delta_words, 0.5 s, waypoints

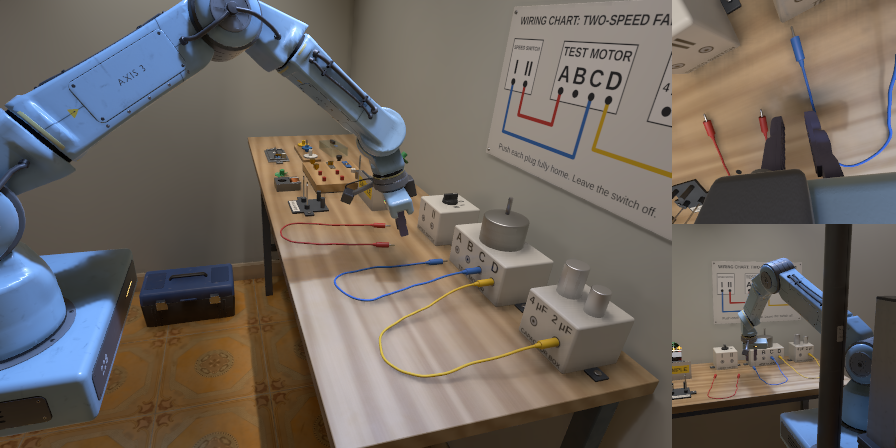R 146 360 763, 30 95 2, 7 0 -100, 21. Camera 439, 2 43 90, 100 -3 0

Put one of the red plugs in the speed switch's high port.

R left 54 down 6 away 53 cw 5 tipright 1
